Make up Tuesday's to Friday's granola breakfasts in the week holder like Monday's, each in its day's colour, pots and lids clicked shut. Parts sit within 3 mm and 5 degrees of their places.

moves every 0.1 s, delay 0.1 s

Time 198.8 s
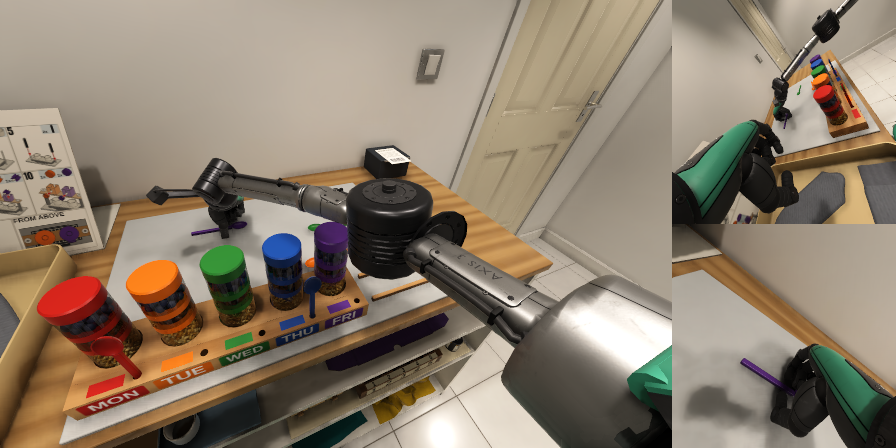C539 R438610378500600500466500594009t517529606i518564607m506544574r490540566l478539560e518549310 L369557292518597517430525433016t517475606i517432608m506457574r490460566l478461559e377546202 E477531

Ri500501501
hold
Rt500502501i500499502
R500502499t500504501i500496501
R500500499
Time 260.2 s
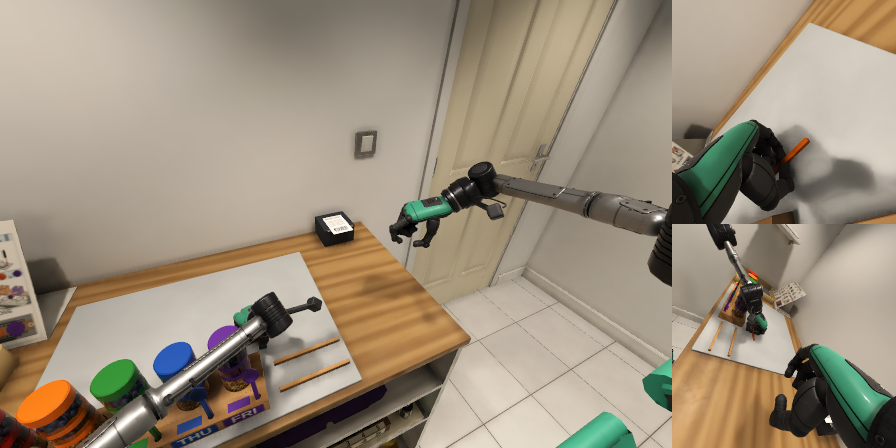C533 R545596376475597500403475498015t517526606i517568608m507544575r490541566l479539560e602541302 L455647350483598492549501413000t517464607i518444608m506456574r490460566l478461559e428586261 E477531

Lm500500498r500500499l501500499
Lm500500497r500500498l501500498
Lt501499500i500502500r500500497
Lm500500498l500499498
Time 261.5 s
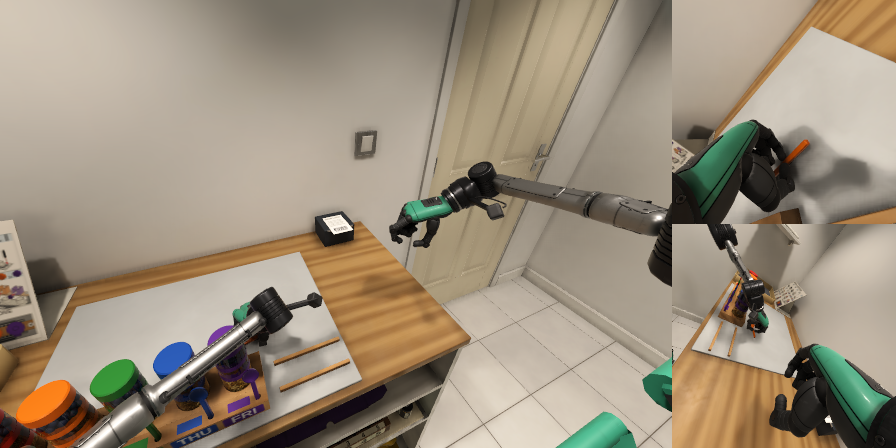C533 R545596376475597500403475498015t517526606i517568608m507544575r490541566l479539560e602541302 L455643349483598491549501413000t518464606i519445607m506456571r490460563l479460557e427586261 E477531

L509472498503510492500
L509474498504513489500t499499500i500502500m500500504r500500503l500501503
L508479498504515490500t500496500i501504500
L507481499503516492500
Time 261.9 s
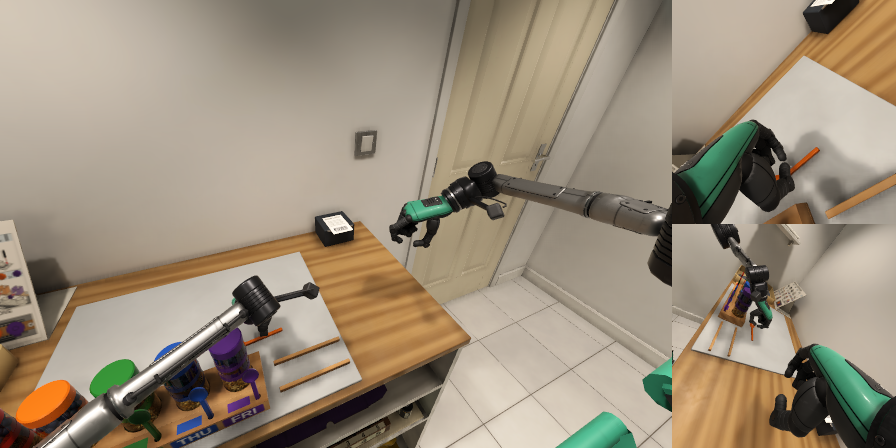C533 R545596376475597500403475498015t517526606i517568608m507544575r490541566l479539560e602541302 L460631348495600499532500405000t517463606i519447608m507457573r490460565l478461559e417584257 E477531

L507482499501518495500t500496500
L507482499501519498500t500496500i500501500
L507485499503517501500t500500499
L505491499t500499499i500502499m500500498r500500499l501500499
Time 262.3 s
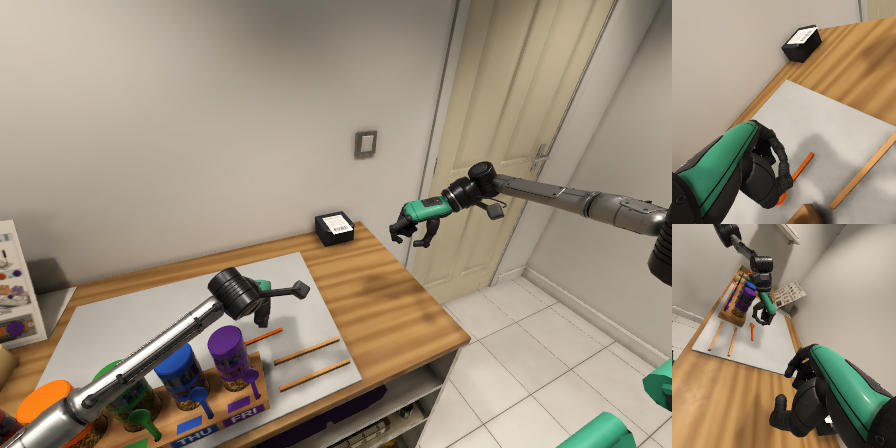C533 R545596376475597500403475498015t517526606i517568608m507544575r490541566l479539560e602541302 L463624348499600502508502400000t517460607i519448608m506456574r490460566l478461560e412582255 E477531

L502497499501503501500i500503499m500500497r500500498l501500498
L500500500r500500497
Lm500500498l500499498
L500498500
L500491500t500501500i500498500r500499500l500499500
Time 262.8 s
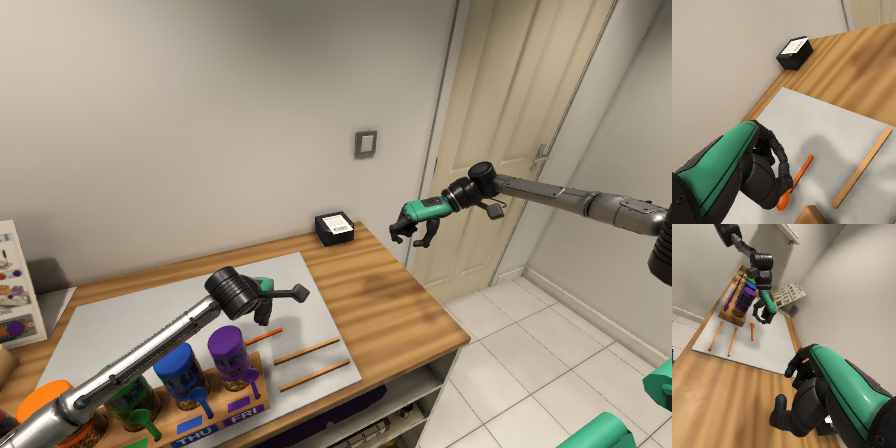C533 R545596376475597500403475498015t517526606i517568608m507544575r490541566l479539560e602541302 L463623348498600503505503400000t517460606i519449608m507456571r490460563l479460557e412582255 E477531

L497487500500498501500t500506501i499491500m500500502r500500502l500500502
L491494501499493503500t500510501i498487500l500501503
L486507503498489504500t500509501r500500502
L486518503497485505500t500505500m500500502r500500502
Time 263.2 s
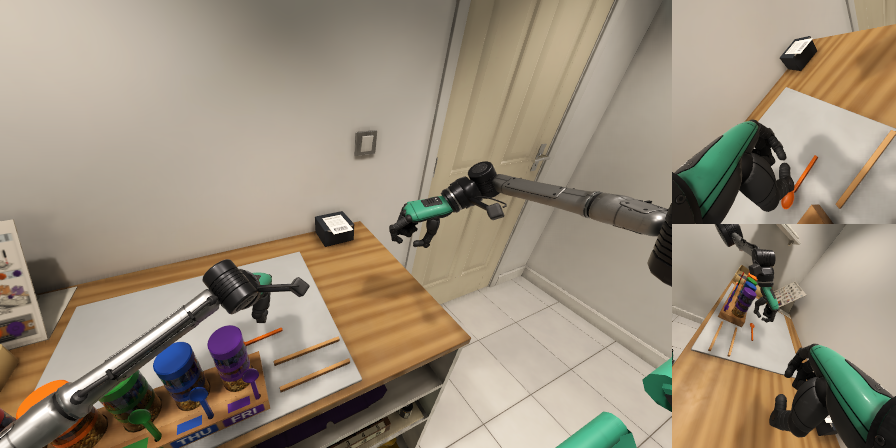C533 R545596376475597500403475498015t517526606i517568608m507544575r490541566l479539560e602541302 L461620348495600502511503401005t517468607i518439608m507456573r490460565l479461559e412581257 E477531

L488523502497484506500t500502499
L492524501497484506500
L495524501497484506500
L498522501498486506500
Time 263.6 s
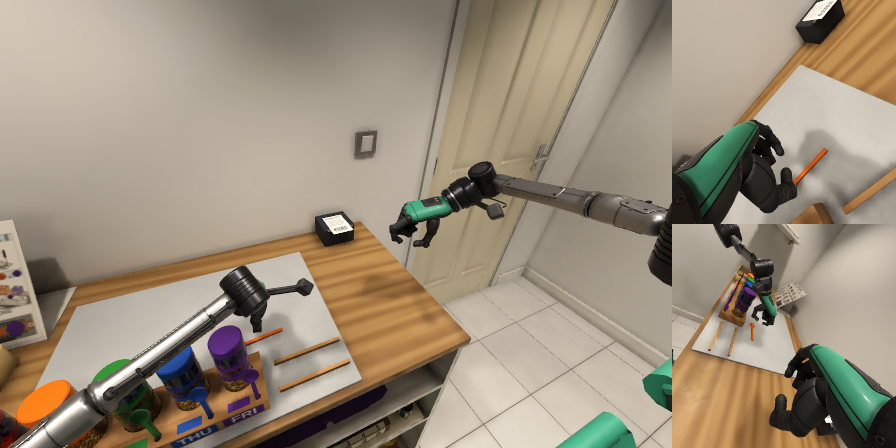C533 R545596376475597500403475498015t517526606i517568608m507544575r490541566l479539560e602541302 L456630349488599496533500405010t517471606i517435608m507456574r490460566l479461560e420583259 E477531

L499519500498489505500
L499515500499493503500
L499512500499496501500
L500507500
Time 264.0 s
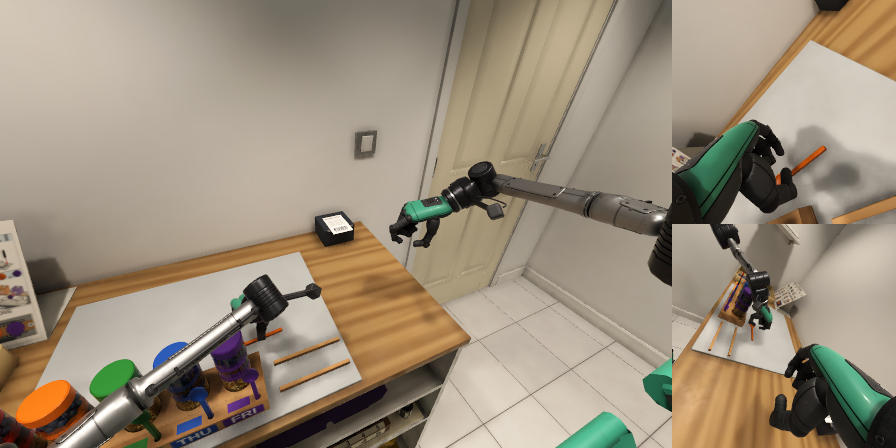C533 R545596376475597500403475498015t517526606i517568608m507544575r490541566l479539560e602541302 L456637349484598491545500411010t517471606i517435608m507456574r490460566l479461560e425584261 E477531

hold
hold
hold
L500509500501500501500
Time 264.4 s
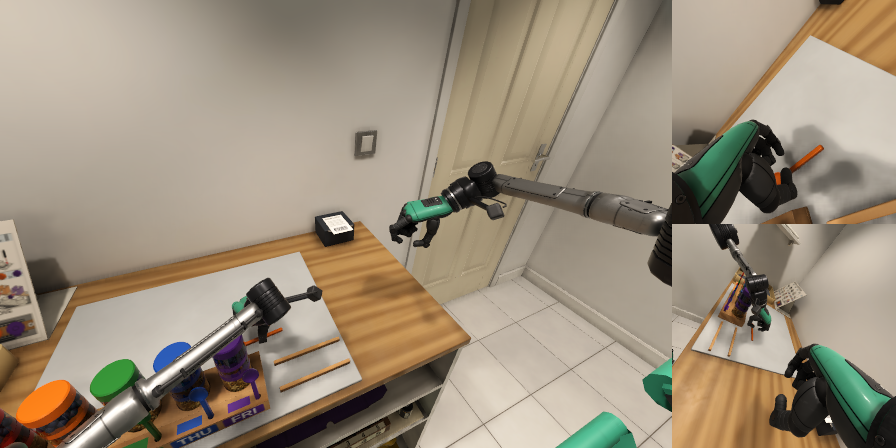C533 R545596376475597500403475498015t517526606i517568608m507544575r490541566l479539560e602541302 L456638349484598491546499411010t517471606i517435608m507456574r490460566l479461560e426585261 E477531

L501517500
L501520499e505502500
L501516500e504501501
L500512500
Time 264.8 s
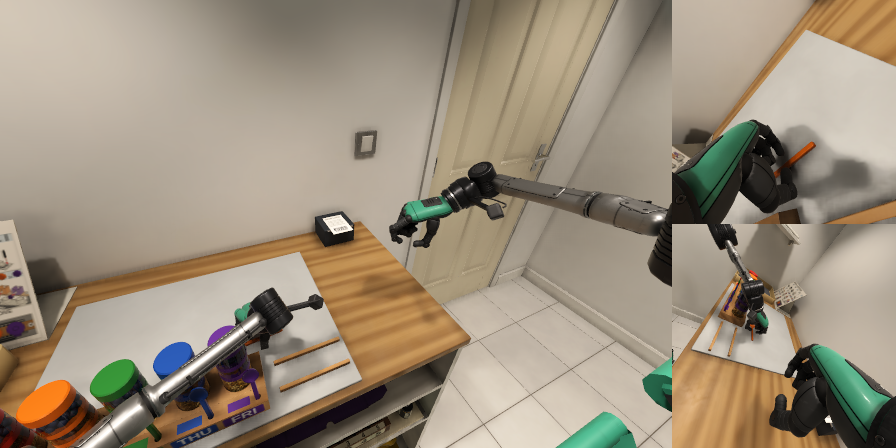C533 R545597376475597500403475498015t517526606i517568608m507544575r490541566l479539560e602541302 L456645350483598492546501411010t517471606i517435608m507456574r490460566l479461560e428586261 E477531

L500509499
L499504500
hold
Li500499501
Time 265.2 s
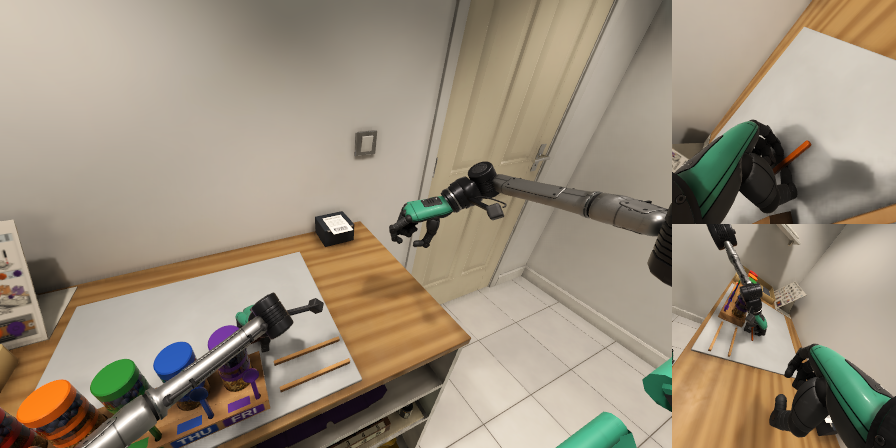C533 R545596376475597500403475498015t517526606i517568608m507544575r490541566l479539560e602541302 L456647350483598492546501411010t517471606i518436607m507456574r490460566l479461560e428586261 E477531

hold
Lt500497500i500501501
L500501499t500495500i500504501
L500499499
L500499499t500497500i500504501
Lt500498500i500505500
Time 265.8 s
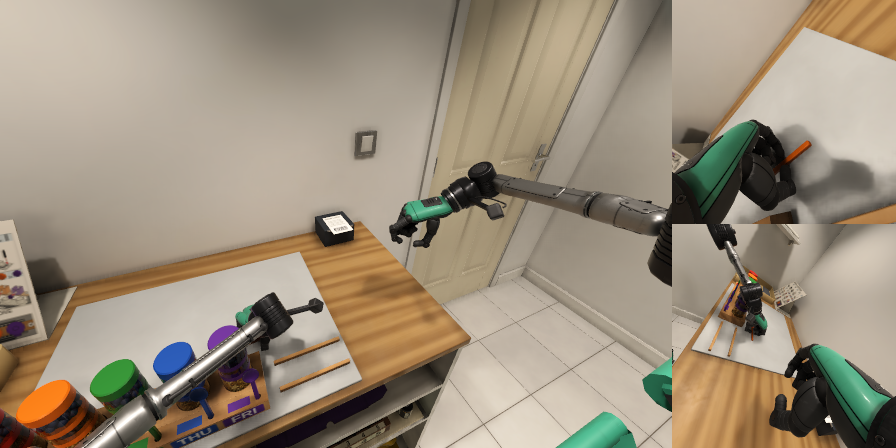C533 R545596376475597500403475498015t517526606i517568608m507544575r490541566l479539560e602541302 L456647350483598492546501411003t517466606i518439608m507456574r490460566l479461560e428586261 E477531

Li500505500
Lt500498500i500505500
Lt500498500i500505500
Lt500497500i500505500
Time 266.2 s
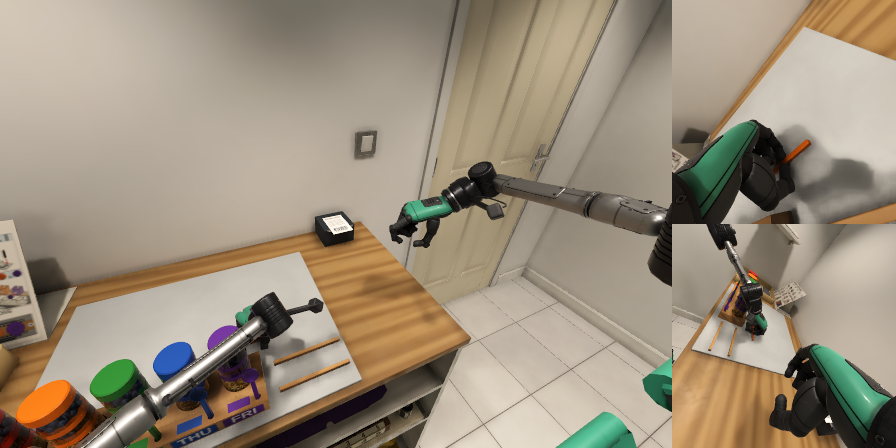C533 R545596376475597500403475498015t517526606i517568608m507544575r490541566l479539560e602541302 L456647350483598492546501411000t517464607i519444608m507456574r490460566l479461560e428586261 E477531

Lt500501499i500501499m500500499r500500499l500500499
Lm500500498r500500498l500500498
Lm500500497r500500497
Lt500498500i500502500l501499498
Li500502500
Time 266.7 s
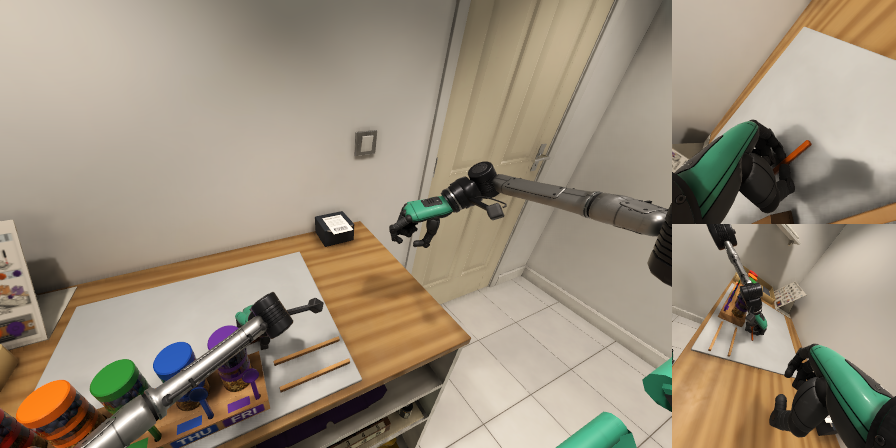C533 R545596376475597500403475498015t517526606i517568608m507544575r490541566l479539560e602541302 L456647350483598492546500411000t517465606i519445607m507456572r490460564l478461558e428586261 E477531

Lm500500499r500499499
L501500500
L506500502
L512500505
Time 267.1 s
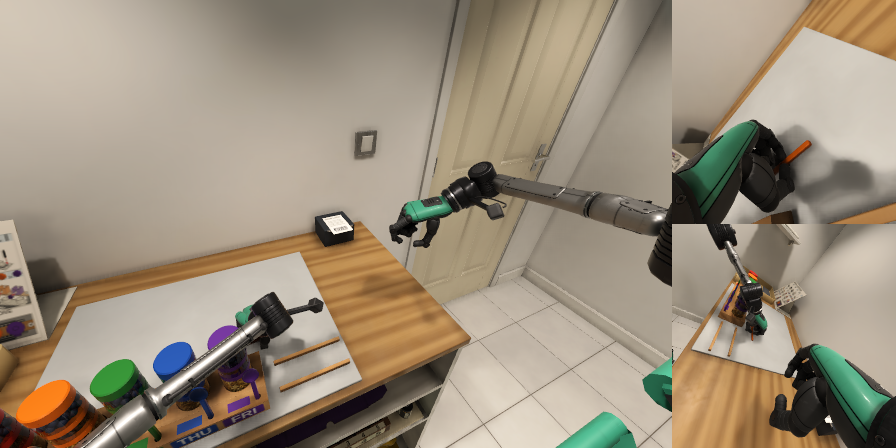C533 R545596376475597500403475498015t517526606i517568608m507544575r490541566l479539560e602541302 L456647350483598492546501411000t517465606i519445608m507456571r490459563l479460557e429586261 E477531

L517500507
L519500508
L519500508e517492511
L519500508e516488513
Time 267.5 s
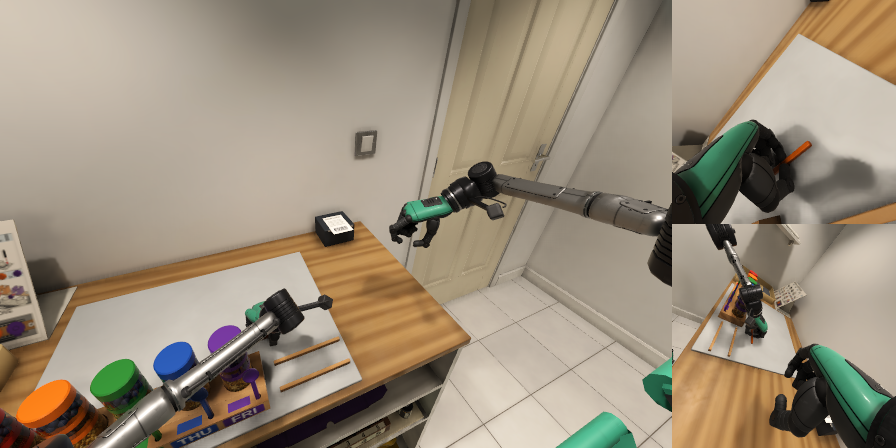C533 R545596376475597500403475498015t517526606i517568608m507544575r490541566l479539560e602541302 L462647352483598492546500411000t517465606i519445608m507456571r490459563l479460557e434585263 E477531

L518500508e516486513
L518500507e517487512
L515500506e516490509
L512500505e513493507
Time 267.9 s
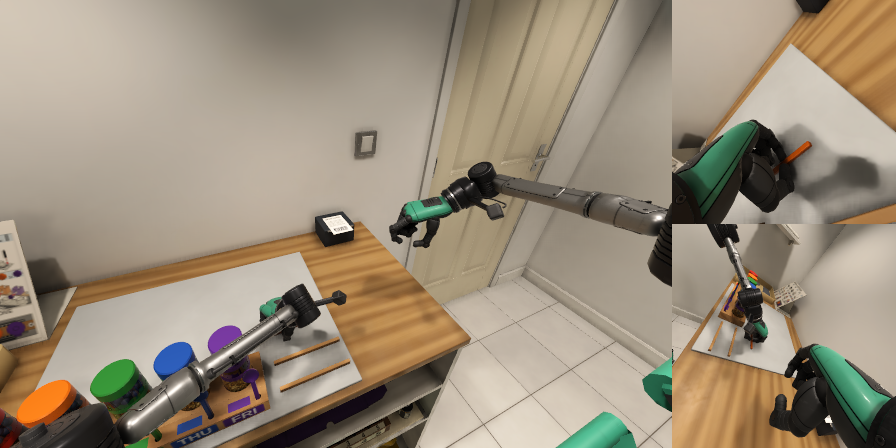C533 R545596376475597500403475498015t517526606i517568608m507544575r490541566l479539560e602541302 L469647355483598492546500411000t517465606i519445608m507456571r490459563l479460557e441580269 E477531

Le507496504
L503500501
hold
hold
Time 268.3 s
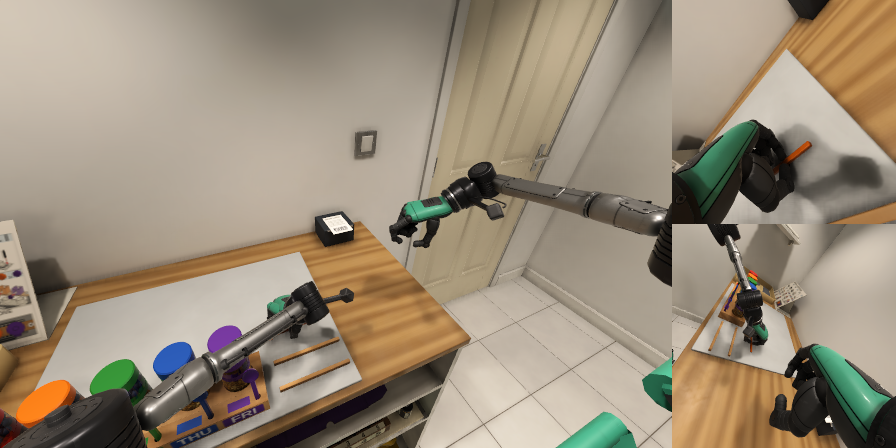C533 R545596376475597500403475498015t517526606i517568608m507544575r490541566l479539560e602541302 L473647356483598492546500411000t517465606i519445608m507456571r490459563l479460557e444578270 E477531

hold
Lt500499500i500501500
Lt500501500i500499500
Lt500502500i500498500
Lt500503500i500497500
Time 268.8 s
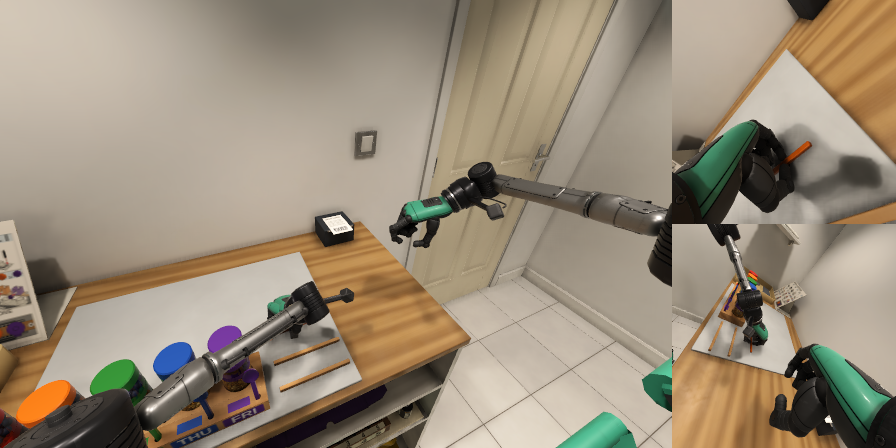C533 R545597376475597500403475498015t517526606i517568608m507544575r490541566l479539560e602541302 L473647356483598492546500411000t517466606i519444608m507456571r490459563l479460557e444578270 E477531

Lt500503500i499497500
Lt500506500i499492500m500500501r500500501
Lt500504500i498490500m500500502r500500502l500500501
Li499491500l500500502
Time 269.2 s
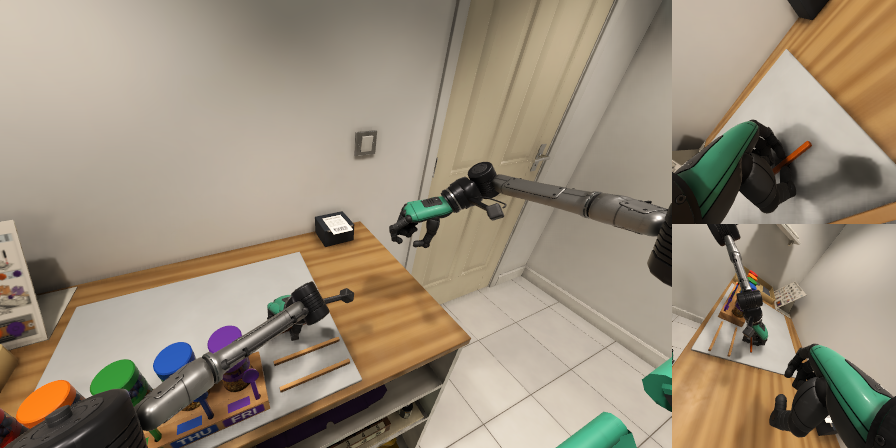C533 R545597376475597500403475498015t517526606i517568608m507544575r490541566l479539560e602541302 L473647356483598492546500411009t517471606i518437608m507456572r491459564l479460557e444578270 E477531

Lt501500500i499494500m499500502
Lr500501501l500501501
Ll500501501
Lm500500501r500501501
Li500501500
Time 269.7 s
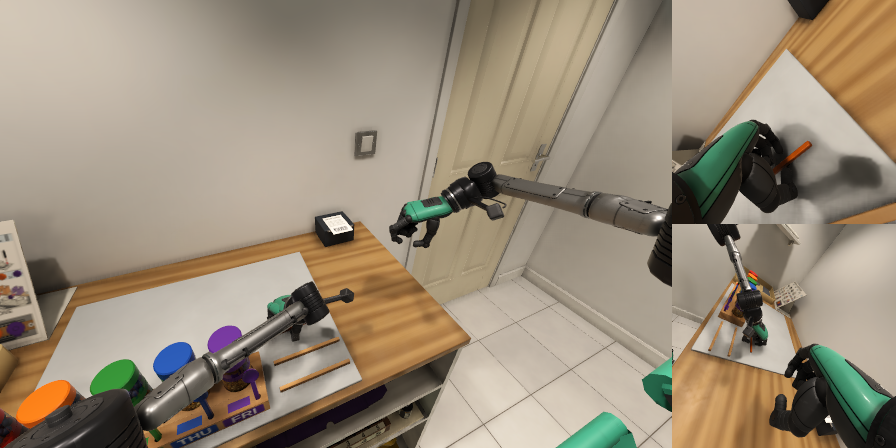C533 R545597376475597500403475498015t517526606i517568608m507544575r490541566l479539560e602541302 L473647356483598492546500411012t518471606i517431608m506457574r491460566l479461559e444578270 E477531

Li500503500
L499499500
L499493500501499499500i501503500
L499487500502499498500i500502500e487496501
L496482498503500494500e473493501
L493482495504500491500e465496496
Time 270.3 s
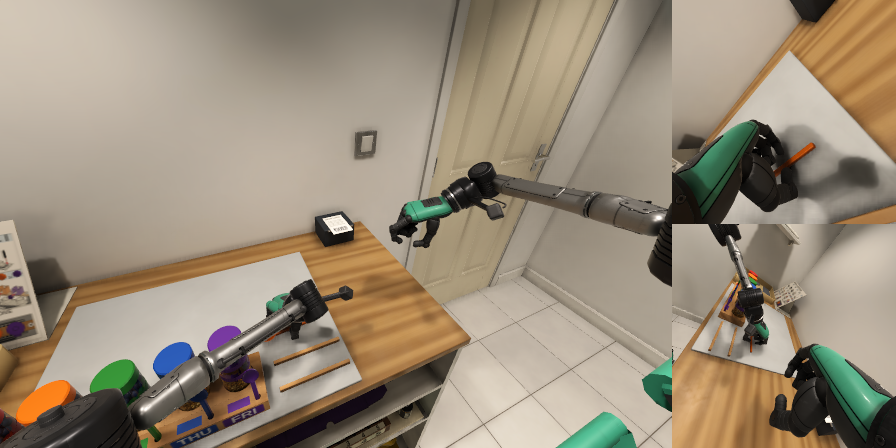C533 R545597376475597500403475498015t517526606i517568608m507544575r490541566l479539560e602541302 L472644357484598493547501412010t518471606i518435608m506457574r491460566l479461559e442578270 E477531

L490489494505500490500e466501491
L491499494504500491500
L493506495503500494500
L497508497
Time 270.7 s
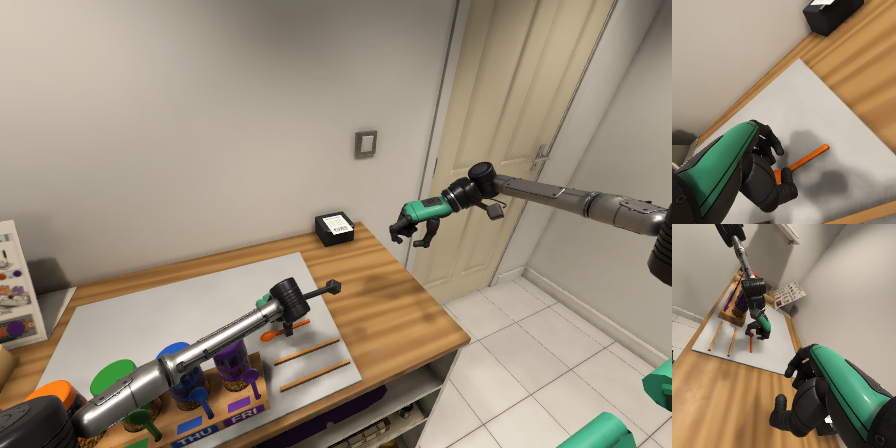C533 R545596376475597500403475498015t517526606i517568608m507544575r490541566l479539560e602541302 L469641355498600499547501412010t518471606i517435608m506457574r491460566l479461559e428578267 E477531

L500506500501500499500
hold
hold
hold
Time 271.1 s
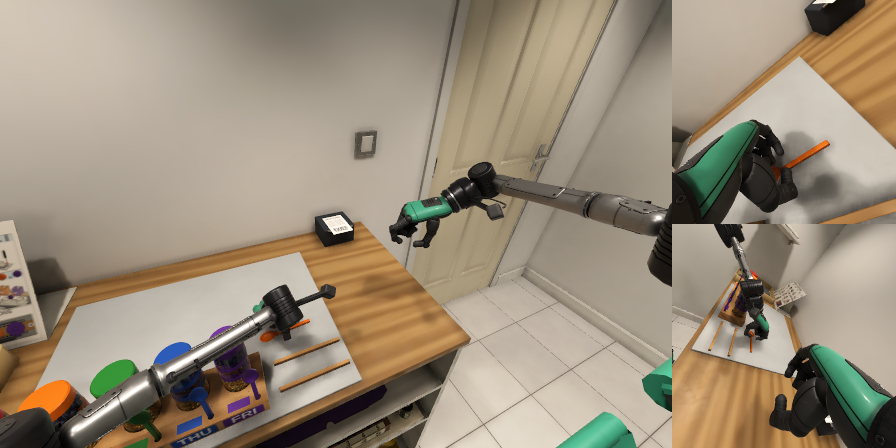C533 R545597376475597500403475498015t517526606i517568608m507544575r490541566l479539560e602541302 L469643354499600501547501412010t518471606i517435608m506457574r491460566l479461559e427579266 E477531

L498504499499501499500
L497509498499502499500
L497511499
L499510499
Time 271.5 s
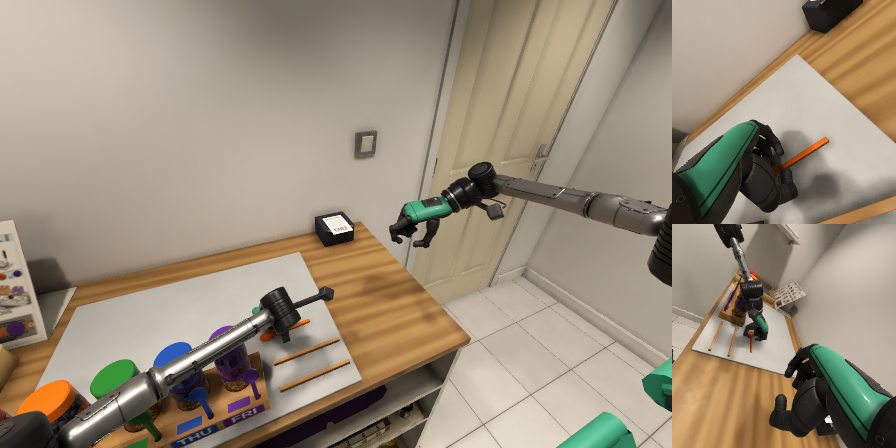C533 R545597376475597500403475498015t517526606i517568608m507544575r490541566l479539560e602541302 L468646354500600500545500411010t518471606i517435608m506457574r491460566l479461559e427580265 E477531

L500507500
L500506500
hold
hold
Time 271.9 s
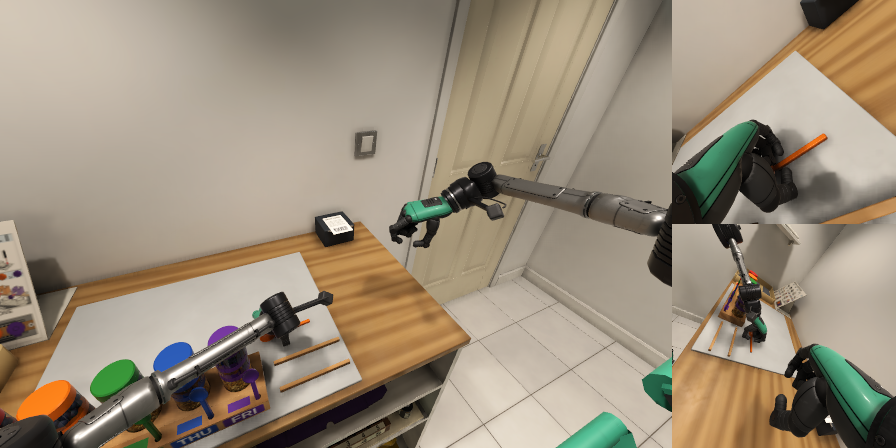C533 R545597376475597500403475498015t517526606i517568608m507544575r490541566l479539560e602541302 L468648354500600500545500411010t518471606i518436607m506457574r491460566l479461559e428581265 E477531

hold
L500500499t500498500i500502501
L500499499t500496500i501504501
hold
Lt500497500i501505500
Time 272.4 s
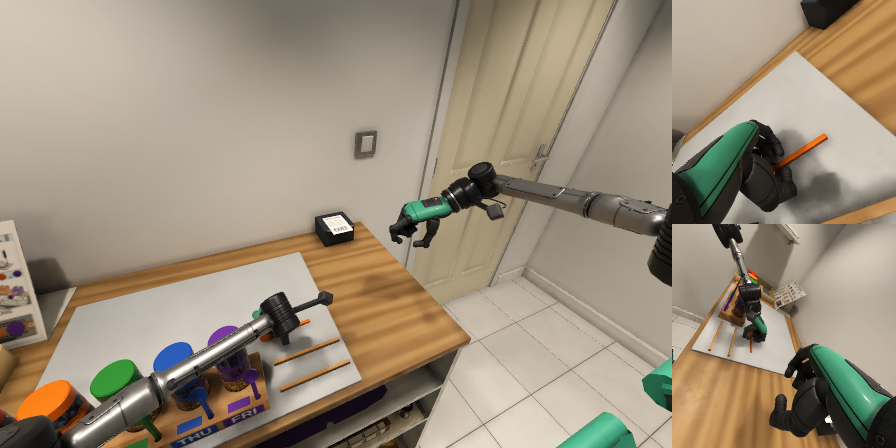C533 R545597376475597500403475498015t517526606i517568608m507544575r490541566l479539560e602541302 L468647354500600500545500411006t518468606i518438608m506457574r491460566l479461559e428581265 E477531

Lt500498500i500505500
Lt500498500i500505500
L500499500t500498500i500505500
Lt500497500i501505500
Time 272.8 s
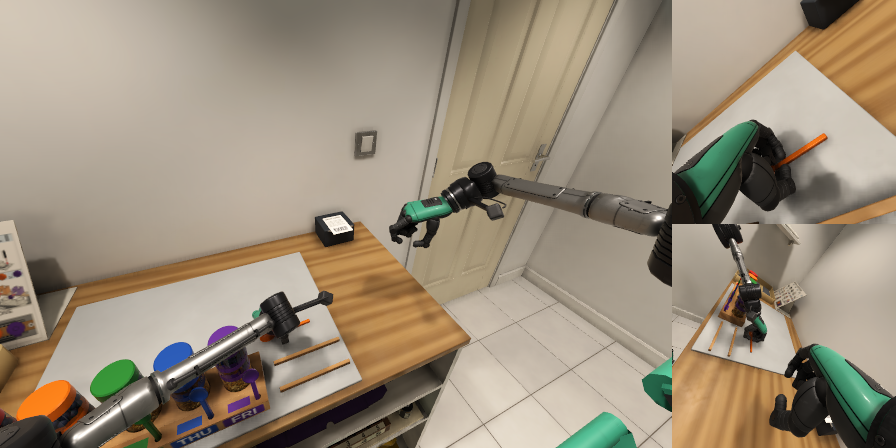C533 R545597376475597500403475498015t517526606i517568608m507544575r490541566l479539560e602541302 L468647354500600500545500411001t518465606i518443608m506457574r491460566l479461559e428581265 E477531

Lt500497500i501505500
L500500500t500500499i500501499
Li500501498m500500498r499499498l500500499
Lm500500497l500499498
Lt500498499i500502499r500500498
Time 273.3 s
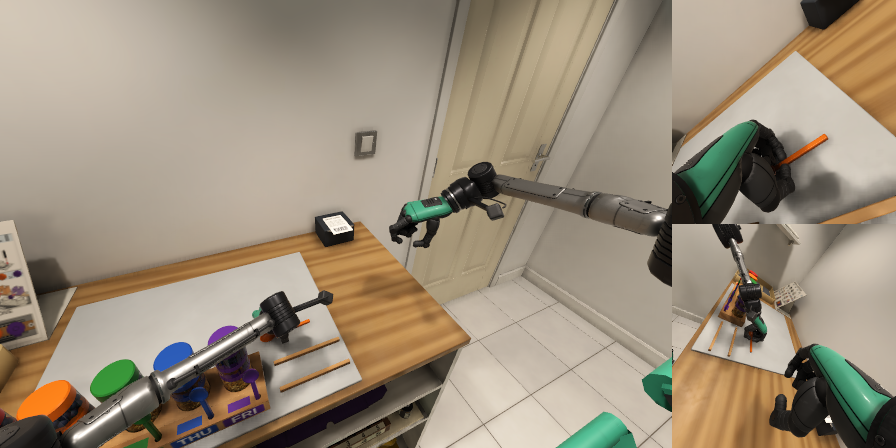C533 R545597376475597500403475498015t517526606i517568608m507544575r490541566l479539560e602541302 L468647354500600500545500411000t518465606i519445608m506456574r490460565l479461559e428581265 E477531

hold
L500499500
L500496500m500500499r500499499l501500499
L500492500
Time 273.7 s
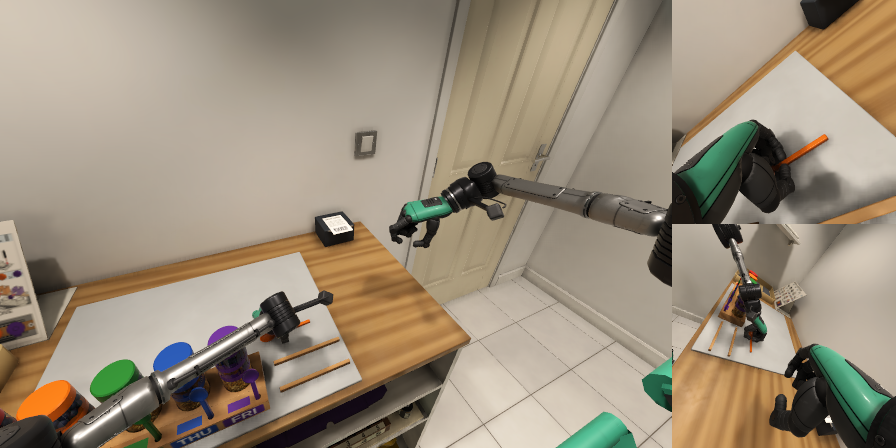C533 R545597376475597500403475498015t517526606i517568608m507544575r490541566l479539560e602541302 L468647354500600500545500411000t517465606i519445608m506456571r490460564l478460558e428581265 E477531

L500489500
L500486500500501500500
L500478500503504501500
L500471499506507503500e482491499
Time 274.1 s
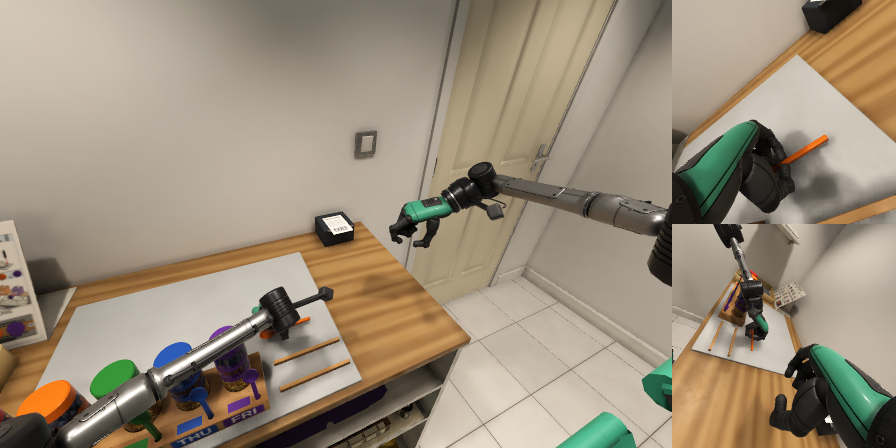C533 R545597376475597500403475498015t517526606i517568608m507544575r490541566l479539560e602541302 L468642354500600500544500410000t517465606i519445608m506456571r490459563l479460557e425579265 E477531

L501472498509511505500e479490497
L501476498510513506500
L501479498511514507500
L501480498511514507500
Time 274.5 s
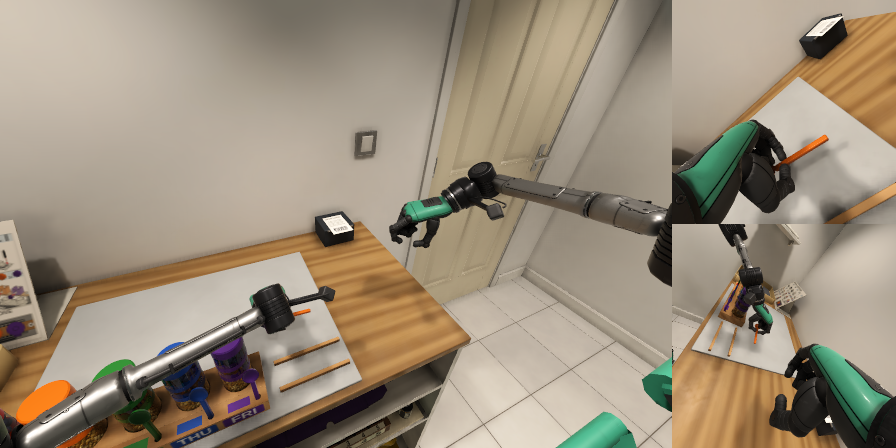C533 R545597376475597500403475498015t517526606i517568608m507544575r490541566l479539560e602541302 L468631354494599514529515406000t517465606i519445608m506456571r490459563l479460557e417576263 E477531

L502482498511514508500
L503482497511513509500
L503482497510513509500
L503481498510513510500
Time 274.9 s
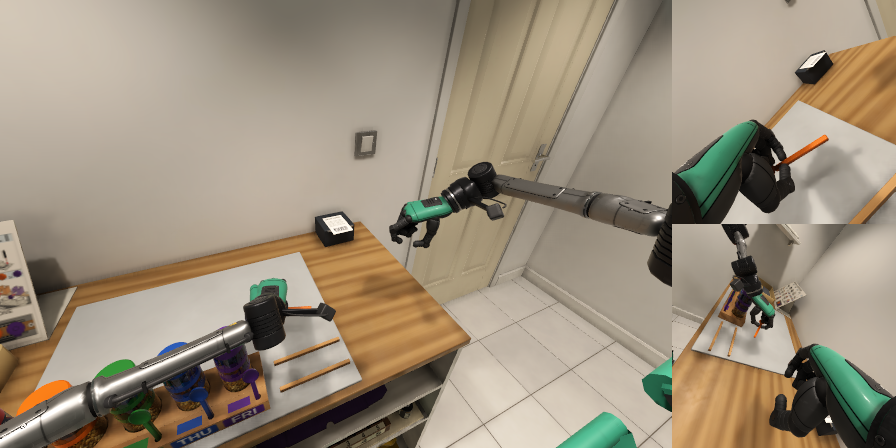C533 R545597376475597500403475498015t517526606i517568608m507544575r490541566l479539560e602541302 L469623353486594531508532406000t517465606i519445608m506456571r490459563l479460557e411573261 E477531

L503482498510513510500e488490498
L504482497510513511500e489489498
L503483497509512511500e490490498
L504482498509512512500e491490498
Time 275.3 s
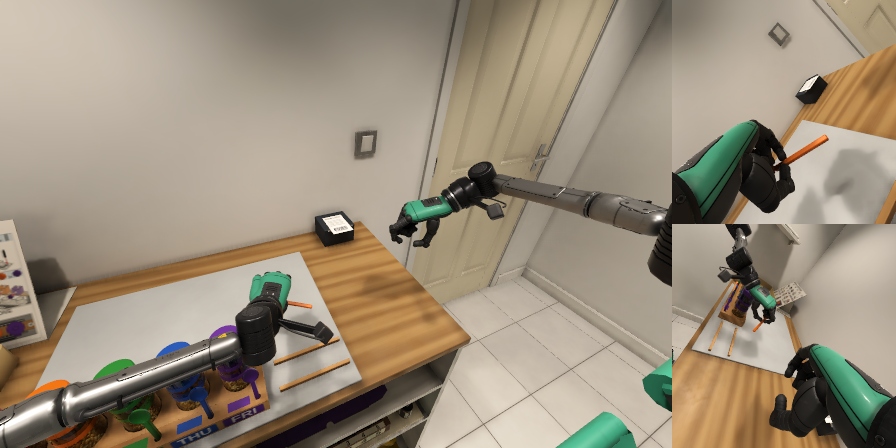C533 R545596376475597500403475498015t517526606i517568608m507544575r490541566l479539560e602541302 L470616353480586547485545412000t517465606i519445608m506456571r490459563l479460557e406569260 E477531

L504483497509511513500e492491499
L505482497509511513500e493490499
L505483497509511513500e494490500
L505482498509510514500
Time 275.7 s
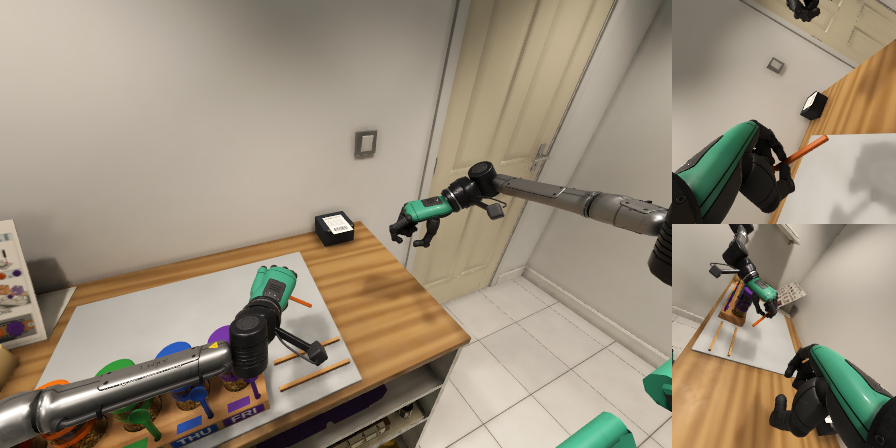C533 R545596376475597500403475498015t517526606i517568608m507544575r490541566l479539560e602541302 L472609352475576559466550421000t517465606i519445608m506456571r490459563l479460557e404566260 E477531

L506484497508510515500
L507483497508509515500
L507484496507509515500
L508484496507508515500
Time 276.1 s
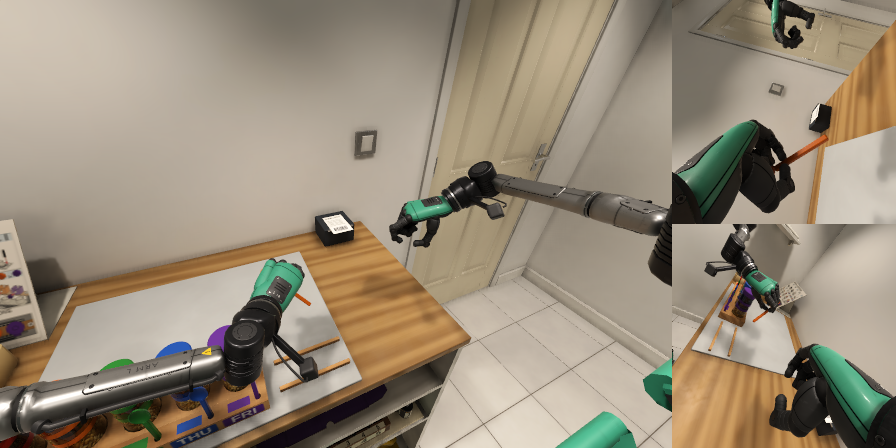C533 R545596376475597500403475498015t517526606i517568608m507544575r490541566l479539560e602541302 L474600351469560573443550435000t517465606i519445608m506456571r490459563l479460557e402561261 E477531

L508485496508508516500
L509485496508507516500e502486506
L509485496507507517500
L510485496507506517500
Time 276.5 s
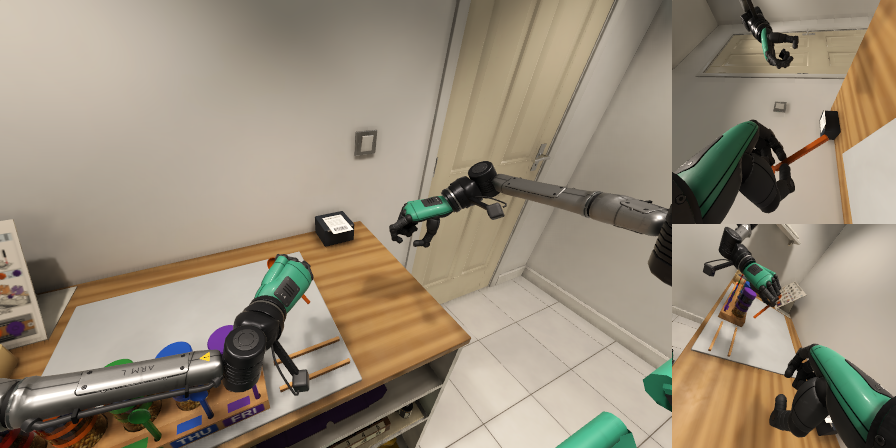C533 R545596376475597500403475498015t517526606i517568608m507544575r490541566l479539560e602541302 L477595350466546582428543445000t517465606i519445608m506456571r490459563l479460557e402557262 E477531

L511486496507505517500
L511487496507504517500
L512487496507503517500
L512487495507502518500
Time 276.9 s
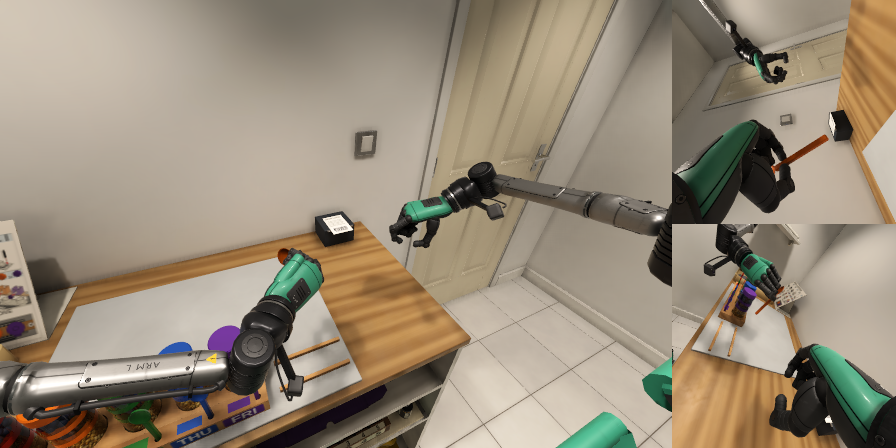C533 R545597376475597500403475498015t517526606i517568608m507544575r490541566l479539560e602541302 L482588349462526589414526456000t517465606i519445608m506456571r490459563l479460557e405551266 E477531

L513486495506500517500e515485513
L514486495506497517500
L516486495505497515500
L517486495504497512500
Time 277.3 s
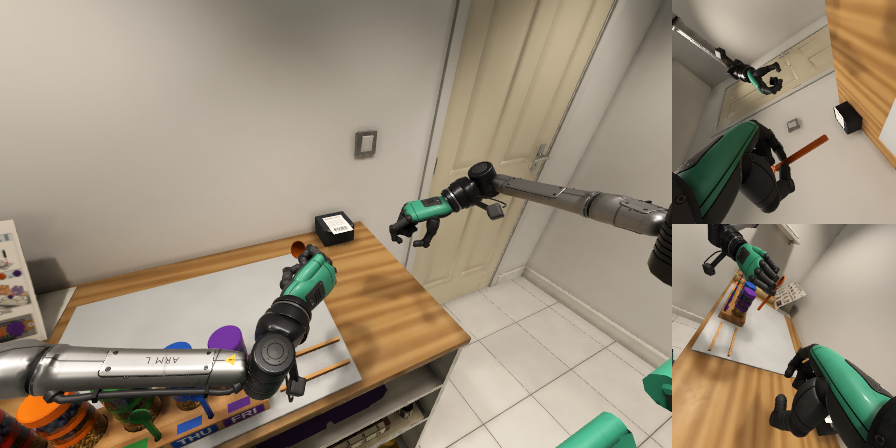C533 R545596376475597500403475498015t517526606i517568608m507544575r490541566l479539560e602541302 L487581347457508590410509456000t517465606i519445608m506456571r490459563l479460557e412546271 E477531

L514492495503498507500
L510498496502499503500
L505501497
hold
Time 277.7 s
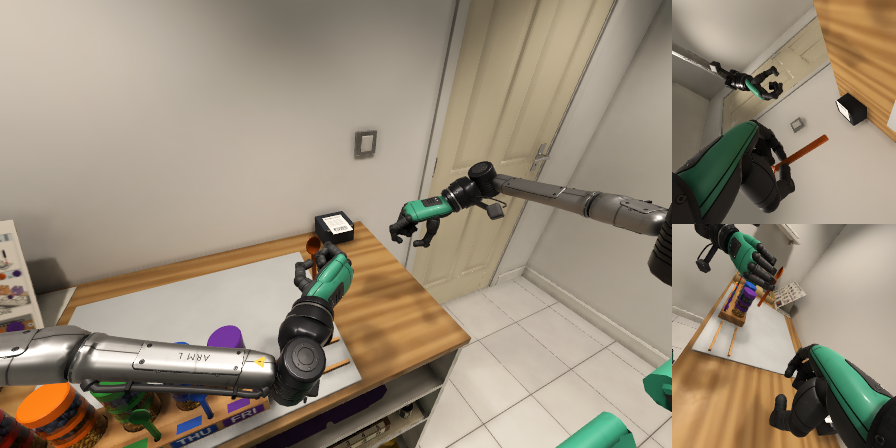C533 R545596376475597500403475498015t517526606i517568608m507544575r490541566l479539560e602541302 L492579345455501589411502455000t517465606i519445608m506456571r490459563l479460557e416546273 E477531

L501500499500500500500
hold
L500500500
B499504500
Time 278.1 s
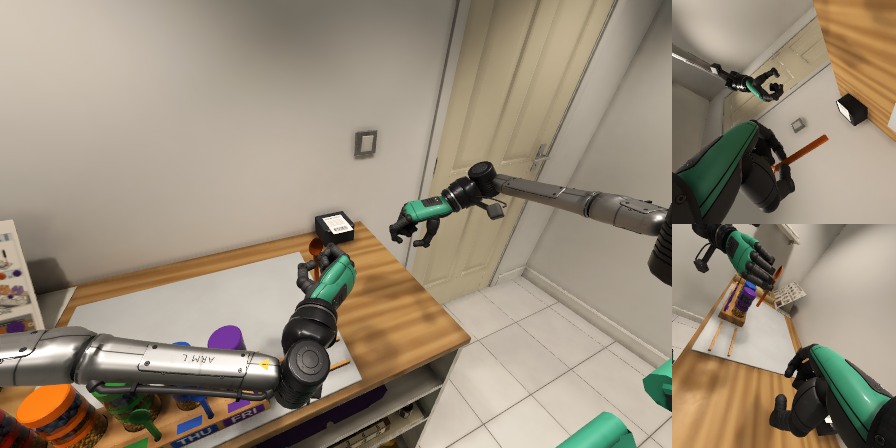C533 R545596376475597500403475498015t517526606i517568608m507544575r490541566l479539560e602541302 L493579344454500589411502454000t517465606i519445608m506456571r490459563l479460557e416546274 E477531

B498510500
B497518500
B496526500
L496499498500500500500 B495534501
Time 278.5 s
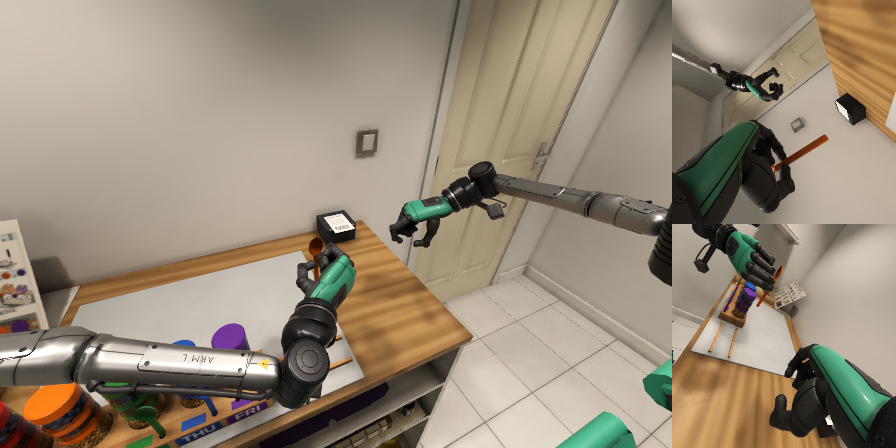C533 R545597376474597500403474498015t517526606i517568608m507544575r490541566l479539560e599541301 L492579344454500589411502454000t517465606i519445608m506456571r490459563l479460557e414546272 E477531

L497499498 B494540501
B493546501
B492551500
B491555500
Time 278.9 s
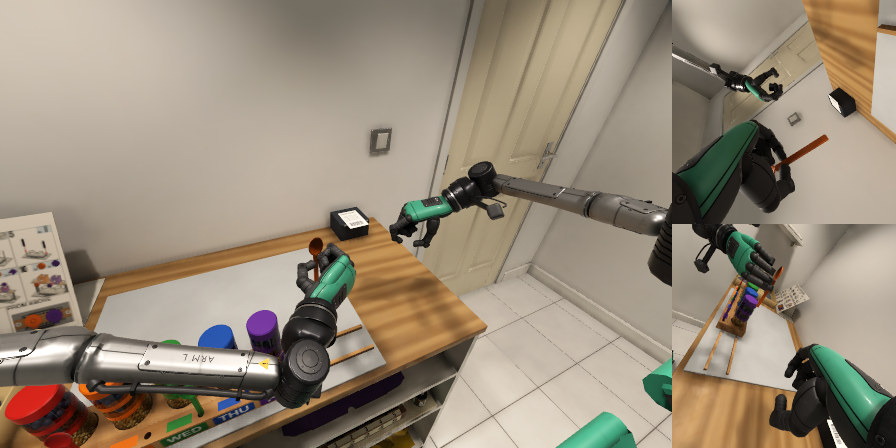C533 R545597376475597500403475498015t517526606i517568608m507544575r490541566l479539560e599541300 L492579345454501589411502454000t517465606i519445608m506456571r490459563l479460557e414546272 E477531

B490558500
B490561501
B490563501
B490563501
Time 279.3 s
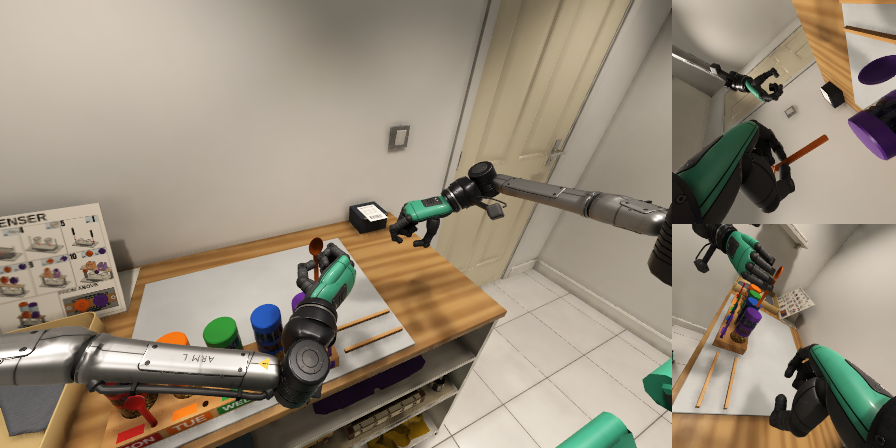C533 R545596376475597500403475498015t517526606i517568608m507544575r490541566l479539560e599541301 L492579345454500589411502454000t517465606i519445608m506456571r490459563l479460557e413546272 E477531

B490562500
B490561500
B491559501
B491555501
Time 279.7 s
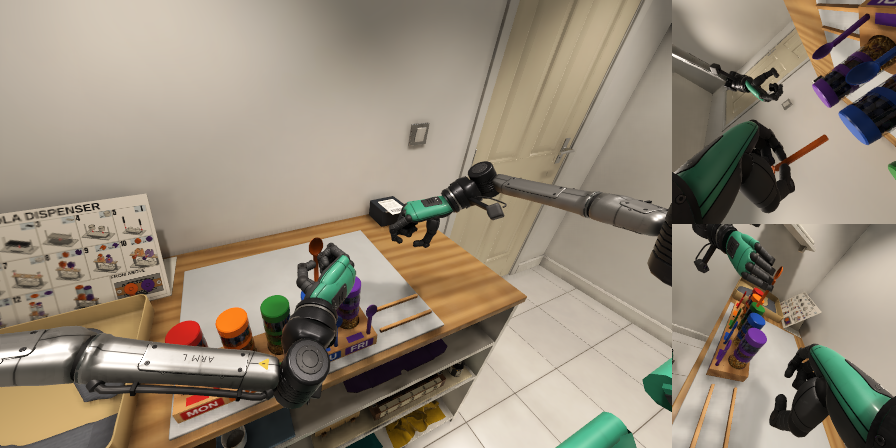C533 R545596376475597500403475498015t517526606i517568608m507544575r490541566l479539560e602541302 L492579345454501589411502454000t517465606i519445608m506456571r490459563l479460557e417546274 E477531

B492551501
B492546500
B494540500
B495533500
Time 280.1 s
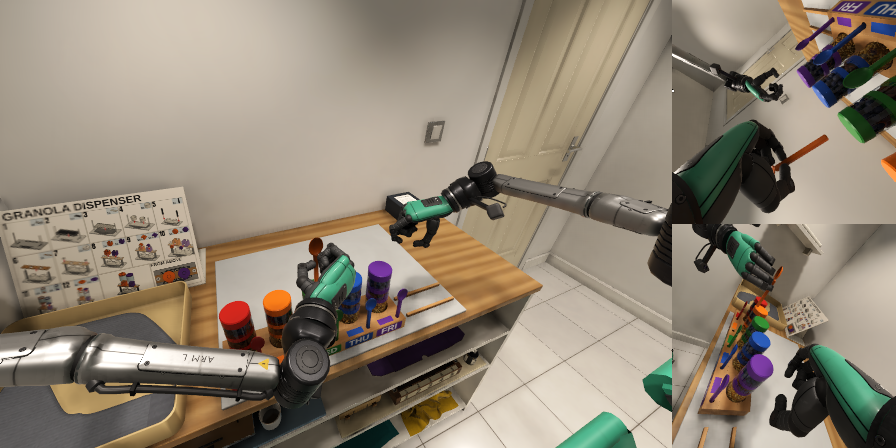C533 R546596376475597500403475498015t517526606i517568608m507544575r490541566l479539560e602541303 L493579345454500589411502454000t517465606i519445608m506456571r490459563l479460557e417546274 E477531

B496526501
B497519500
B498511500
hold
